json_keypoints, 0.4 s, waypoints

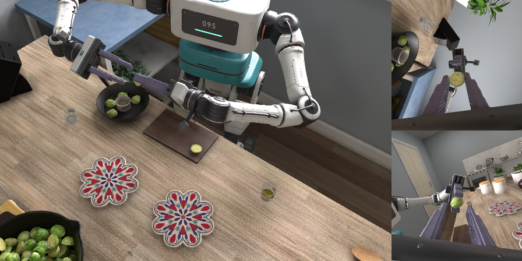R 441 -169 232, 12 99 -3, 87 -12 -47, 44. L 449 -106 232, -12 -99 -4, 51 -10 85, 35. Base. Camera 1140 329 978, -60 -22 -77, -37 93 3
{"right": {"points": [426.5, -288.5, 235.4, 412.6, -165.6, 247.4, 468.8, -173.1, 217.0]}, "left": {"points": [463.6, 12.7, 236.9, 463.2, -109.0, 255.3, 435.3, -103.7, 208.6]}, "base": [0.0, 0.0, 0.000]}

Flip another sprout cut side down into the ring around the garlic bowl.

{"right": {"points": [427.5, -288.2, 235.6, 414.4, -165.6, 251.2, 469.8, -172.6, 219.2]}, "left": {"points": [463.9, 11.0, 235.9, 462.4, -109.9, 259.3, 435.5, -106.4, 212.0]}}
